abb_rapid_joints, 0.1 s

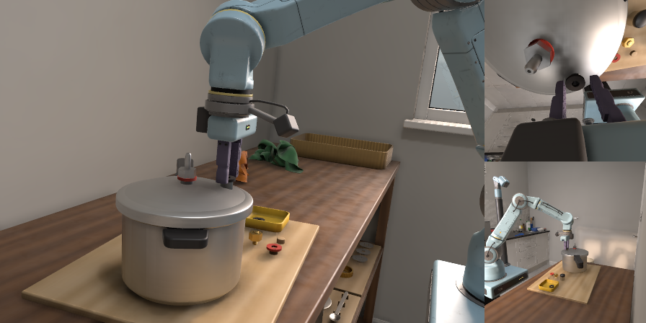R joints -35 27 -1 91 -20 72 8, 493 299 182, 1 0 -100, 11 -99 0, 35. Torso joints 487. Camera 220 852 335, 40 -89 -21, -90 -42 8
MoveAbsJ [-35.1,27.2,-0.5,90.7,-20.1,72.4,8.0], vmax, fine, tool0;
g_MoveTo 34.6;
Set_torso [487.1];

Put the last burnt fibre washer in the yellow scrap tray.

g_MoveTo 23.7;
